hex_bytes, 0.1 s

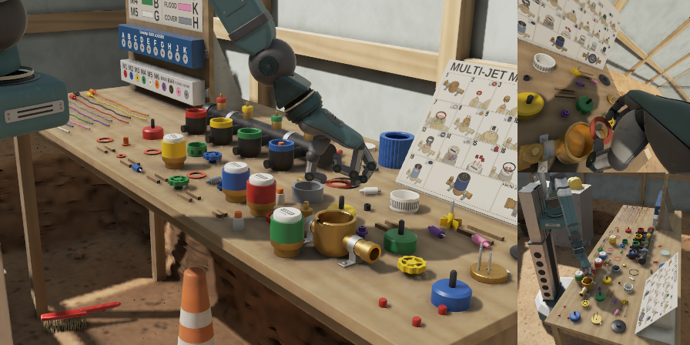R 136 384 1070, 0 100 0, 98 0 -18, 24, tips 16 20 107, 16 74 107, 6 44 65. Base. Camera 504, 0 32 95, 100 -1 0

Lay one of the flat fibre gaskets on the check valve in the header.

94D79C80A8017FE756E81800800800800800800800800800800800800
